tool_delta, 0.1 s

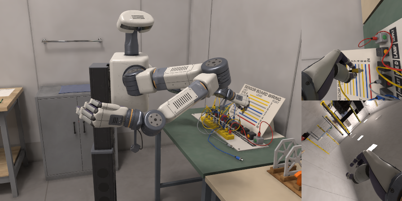R -209 257 774, -80 -25 55, -55 -8 -83, 12, tips 15 28 125, 15 66 125, 6 44 74, -10 40 66, -22 39 59. L 593 519 1548, 45 68 58, -84 11 53, 5, tips 13 -28 125, 18 -52 126, 6 -45 63, -10 -43 56, -22 -42 51. Base. Camera 710, 0 29 96, 100 0 0

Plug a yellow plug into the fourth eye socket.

R500500500500500500501t500500500i500500500m500500500r500500500l500500500 L504497531503488513495t504478493i502519492m500500500r500500500l501501501 B500500500
